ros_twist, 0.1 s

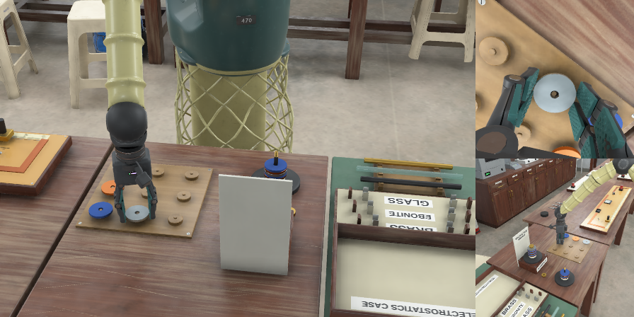R 832 -385 36, 0 0 -100, 0 -100 0, 53. Base. Camera 1991 -374 935, -82 16 -56, 19 98 0

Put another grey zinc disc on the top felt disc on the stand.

twist: {linear: {x: 0.000, y: 0.005, z: 0.071}, angular: {x: 0.00, y: 0.00, z: 0.00}}
gripper: {position: 0.045}
cmd_vel: {linear: {x: 0.000, y: 0.000}, angular: {z: 0.00}}
